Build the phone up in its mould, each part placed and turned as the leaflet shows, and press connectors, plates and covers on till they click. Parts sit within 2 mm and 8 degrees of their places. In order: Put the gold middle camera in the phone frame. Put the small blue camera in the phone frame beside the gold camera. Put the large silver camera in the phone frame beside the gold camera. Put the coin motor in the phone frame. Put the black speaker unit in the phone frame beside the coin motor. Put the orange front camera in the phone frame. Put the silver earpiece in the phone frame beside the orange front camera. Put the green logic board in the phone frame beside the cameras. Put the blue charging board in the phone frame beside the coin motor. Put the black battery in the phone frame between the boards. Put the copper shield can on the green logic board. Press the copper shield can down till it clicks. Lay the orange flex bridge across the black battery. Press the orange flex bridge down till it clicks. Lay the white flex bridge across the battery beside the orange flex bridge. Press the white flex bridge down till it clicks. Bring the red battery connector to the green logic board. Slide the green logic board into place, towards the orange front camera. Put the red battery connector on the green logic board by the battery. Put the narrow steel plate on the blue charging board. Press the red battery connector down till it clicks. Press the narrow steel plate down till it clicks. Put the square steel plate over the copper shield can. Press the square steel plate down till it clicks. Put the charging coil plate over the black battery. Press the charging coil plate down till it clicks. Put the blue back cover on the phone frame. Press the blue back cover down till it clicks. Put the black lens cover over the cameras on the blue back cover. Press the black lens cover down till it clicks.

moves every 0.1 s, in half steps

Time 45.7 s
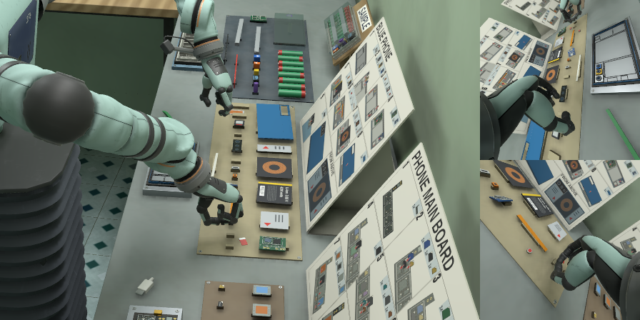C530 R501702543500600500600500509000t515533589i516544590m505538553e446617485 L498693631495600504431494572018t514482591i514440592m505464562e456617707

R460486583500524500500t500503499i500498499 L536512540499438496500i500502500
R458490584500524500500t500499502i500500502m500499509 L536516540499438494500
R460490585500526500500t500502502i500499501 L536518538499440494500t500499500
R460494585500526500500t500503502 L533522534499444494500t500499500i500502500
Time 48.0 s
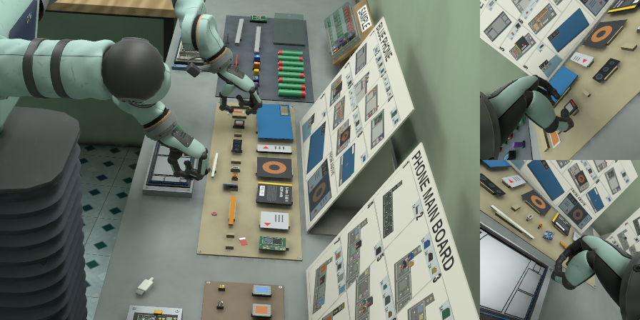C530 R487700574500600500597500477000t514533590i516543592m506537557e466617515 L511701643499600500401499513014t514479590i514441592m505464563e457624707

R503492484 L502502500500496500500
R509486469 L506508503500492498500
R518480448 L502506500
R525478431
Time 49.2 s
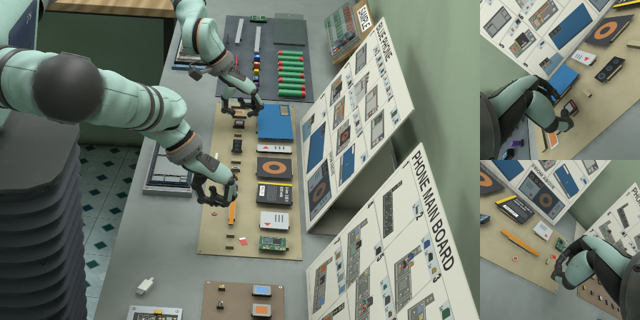C530 R499694542500600500597500477000t514533590i516543592m506537557e449612489 L512702644500600500400500509014t514479590i514441592m505464563e458625706

R498496500
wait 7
R498498502
hold
hold
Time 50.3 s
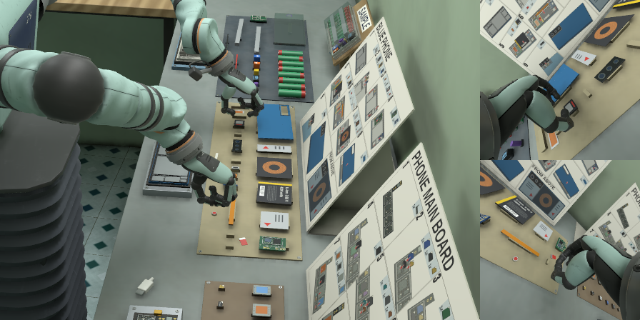C530 R499694543500600500597500477000t514533590i516543592m506537557e449612489 L512702644500600500400500509014t514479590i514441592m505464563e458625706

hold
R498504514500510500500t501501499i501500499
R497516530500520500500t501497500i500504500m500500502
R497530546500532500500t500493500i499509500m500501503
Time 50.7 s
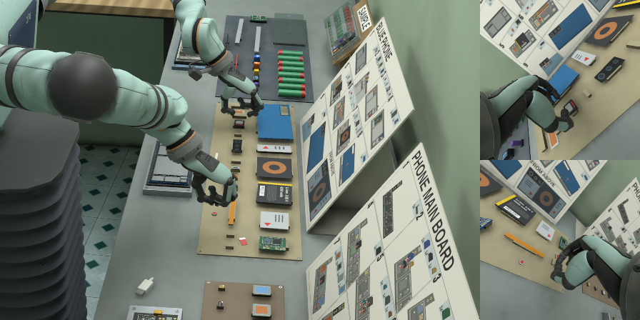C530 R499696546500600501595500470000t515533590i516544591m506537558e453613493 L511702644500600500400500509014t514479590i514441592m505464563e458625706

R495538556500540500500t500493500i499509500m500500505
R494534548498534500500i499506500
R495522532498522500500
R496508514500510498500
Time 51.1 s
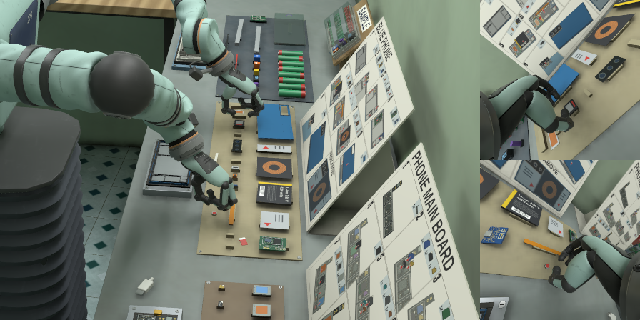C530 R498704556500600500585500447006t515526590i515553592m506537563e463619507 L512702644500600500400500509014t514479590i514441592m505464563e458625706

R495500503
hold
hold
hold
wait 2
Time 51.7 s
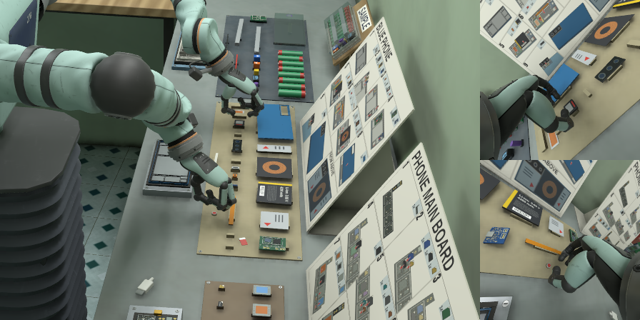C530 R498704556500600500585500447006t515526590i515553592m506537563e464619508 L512702644500600500400500509014t514479590i514441592m505464563e458625706

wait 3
R502502502
R503508505
R503510507
R501510506
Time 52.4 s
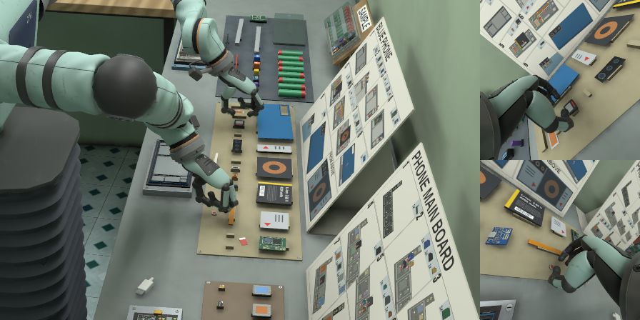C530 R499706557500600500585500447006t515526590i515553592m506537563e465621509 L512702644500600500400500509014t514479590i514441592m505464563e458625706

R500510502
R498510500
R498508500
R498504500
